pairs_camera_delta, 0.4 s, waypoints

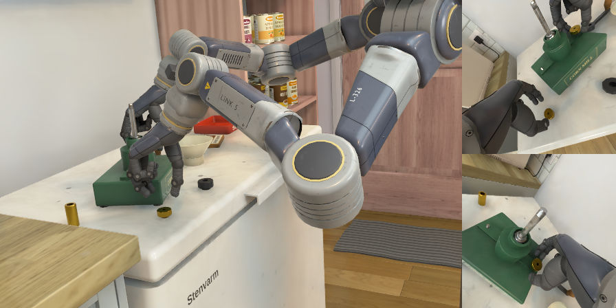R -190 -19 1132, 8 96 27, -100 8 1, 38, tips 15 20 124, 24 73 125, 6 73 126, -10 40 66, -22 39 59. L -129 65 921, 9 96 27, 94 1 -35, 38, tips 15 -20 124, 24 -73 125, 7 -74 125, -10 -41 66, -21 -39 59. Base. Camera 1208, -8 -96 -27

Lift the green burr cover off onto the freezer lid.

R: position x=-1 y=+1 z=+1 rotation rx=+2.7 ry=+32.3 rz=+9.0 grip=-15 thumb thumb_x=+0 thumb_y=+8 thumb_z=+0 index index_x=+0 index_y=-8 index_z=+0 middle middle_x=+0 middle_y=-10 middle_z=+0 ring ring_x=+0 ring_y=+0 ring_z=+0 little little_x=+0 little_y=+0 little_z=-1 | L: position x=+0 y=+0 z=+0 rotation rx=-0.1 ry=-0.8 rz=-0.3 grip=+1 thumb thumb_x=+0 thumb_y=+0 thumb_z=+0 index index_x=+0 index_y=+0 index_z=+0 middle middle_x=+0 middle_y=+0 middle_z=+0 ring ring_x=+0 ring_y=+0 ring_z=+0 little little_x=-1 little_y=+0 little_z=-1 | base forward=+0 left=+0 turn_left=+0.0
